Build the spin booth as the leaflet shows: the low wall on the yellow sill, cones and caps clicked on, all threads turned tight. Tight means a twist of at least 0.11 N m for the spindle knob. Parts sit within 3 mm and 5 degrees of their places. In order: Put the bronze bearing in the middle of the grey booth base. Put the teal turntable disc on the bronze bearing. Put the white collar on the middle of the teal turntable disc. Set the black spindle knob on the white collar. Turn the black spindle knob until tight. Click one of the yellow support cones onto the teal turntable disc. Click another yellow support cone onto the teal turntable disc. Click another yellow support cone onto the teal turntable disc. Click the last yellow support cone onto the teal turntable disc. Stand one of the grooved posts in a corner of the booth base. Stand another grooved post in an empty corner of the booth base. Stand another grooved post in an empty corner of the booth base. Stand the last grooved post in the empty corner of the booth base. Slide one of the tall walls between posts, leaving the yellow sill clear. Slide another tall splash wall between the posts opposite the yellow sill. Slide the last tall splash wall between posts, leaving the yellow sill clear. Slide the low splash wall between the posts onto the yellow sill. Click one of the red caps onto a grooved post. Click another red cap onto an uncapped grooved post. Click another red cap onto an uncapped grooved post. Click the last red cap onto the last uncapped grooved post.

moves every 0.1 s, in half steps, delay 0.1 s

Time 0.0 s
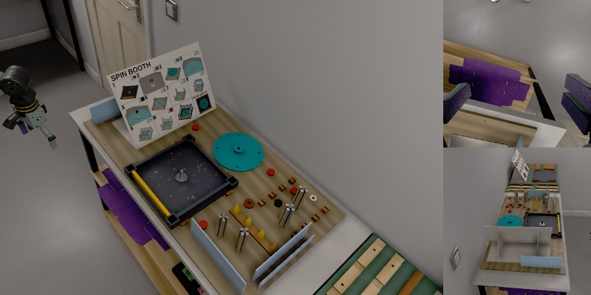C548 R362723447500600500414500552120e275680431

hold
R507494506
R518486516
R529476526
R537470534
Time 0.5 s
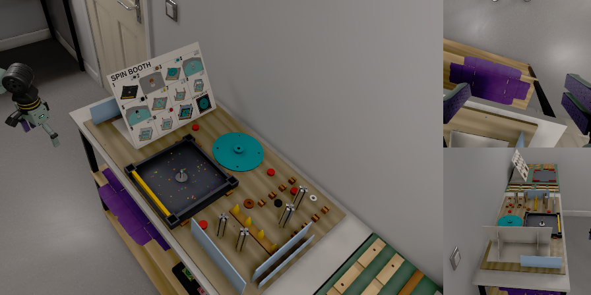C548 R365721449500600500414500552120e277679433

R535472530
R528480523
R515488513
hold
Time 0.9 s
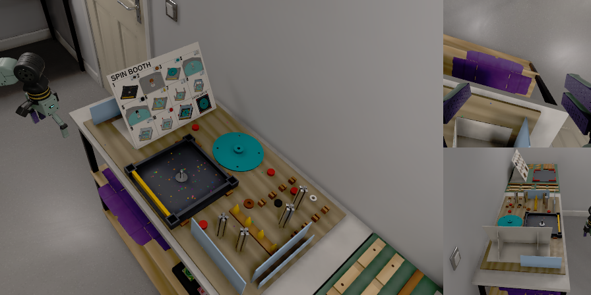C548 R371716455500600499414500552120e285676437

hold
R500500500
B501499500
B502496499
B503492497
